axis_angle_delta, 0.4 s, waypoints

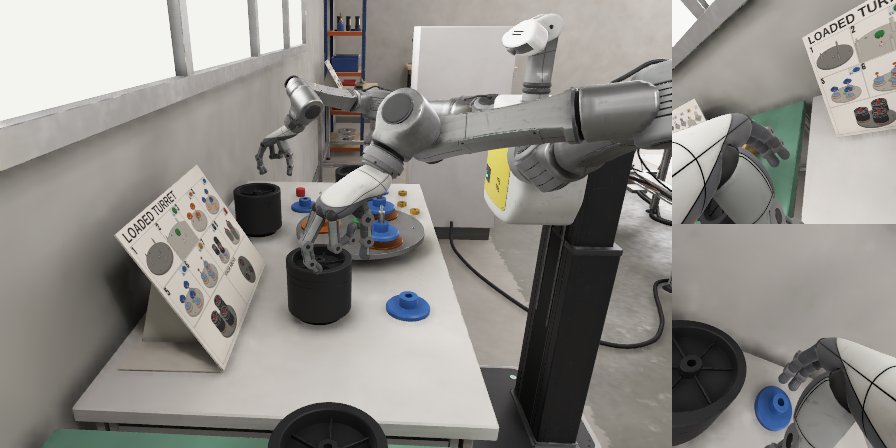R 740 -203 155, -1 0 -100, 95 -31 -1, 72, tips 11 7 134, 26 95 135, 7 95 136, -11 43 71. L 503 550 234, 0 0 -100, -84 -54 0, 71, tips 12 -8 134, 26 -94 135, 7 -94 136, -11 -44 71. Base. Camera 466 1233 568, 6 -92 -38, -100 -6 0

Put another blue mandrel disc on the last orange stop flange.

right position: 6.5 -6.4 -5.7; rotation: 0.04 -0.12 -0.99 6.6; gripper: 7.2; thumb: 0.0 0.0 0.0; index: 0.0 0.0 0.0; middle: 0.0 0.0 0.0; ring: 0.0 0.0 0.0
left position: 0.0 0.0 0.0; gripper: 7.1; thumb: 0.0 0.0 0.0; index: 0.0 0.0 0.0; middle: 0.0 0.0 0.0; ring: 0.0 0.0 -0.1
base: 0.0 0.0 0.0
